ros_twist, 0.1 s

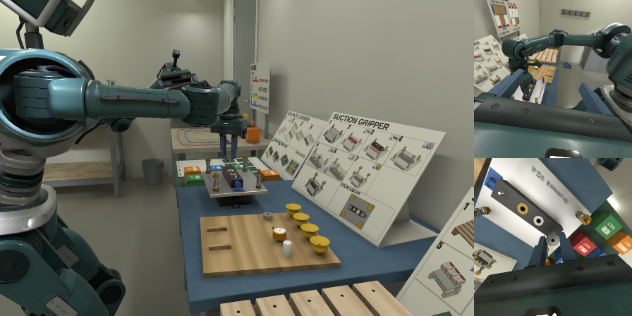R 537 -58 130, -1 0 -100, -62 78 1, 25. L 434 126 351, -15 -96 -22, -97 18 -14, 110. Base. Camera 106 -963 386, 44 86 -26, 89 -45 1

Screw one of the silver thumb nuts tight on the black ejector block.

right_twist: {linear: {x: 0.000, y: 0.002, z: -0.019}, angular: {x: -0.02, y: -0.04, z: 0.01}}
right_gripper: {position: 0.019}
left_twist: {linear: {x: 0.000, y: 0.000, z: 0.000}, angular: {x: 0.00, y: 0.00, z: 0.00}}
left_gripper: {position: 0.110}
cmd_vel: {linear: {x: 0.000, y: 0.000}, angular: {z: 0.00}}
